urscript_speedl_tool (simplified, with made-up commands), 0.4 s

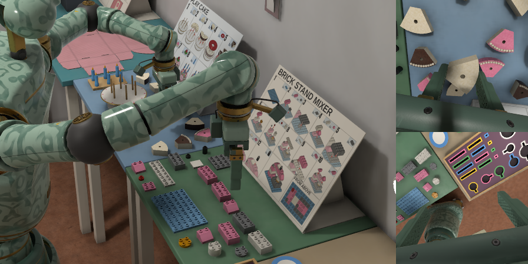R 74 742 1105, 0 100 0, 6 0 -100, 110. L -94 973 1800, 1 100 0, -32 0 95, 45. Base. Camera 1081, 0 51 86, 100 -1 0

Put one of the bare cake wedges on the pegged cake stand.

right: speedl(in_tool([0.000, 0.000, 0.000, 0.00, 0.00, 0.00]), a=5)
right: rq_move(0)
left: speedl(in_tool([0.083, 0.244, -0.073, 0.00, 0.00, 0.00]), a=5)
left: rq_move(162)
set_base([0.000, 0.000, 0.000])
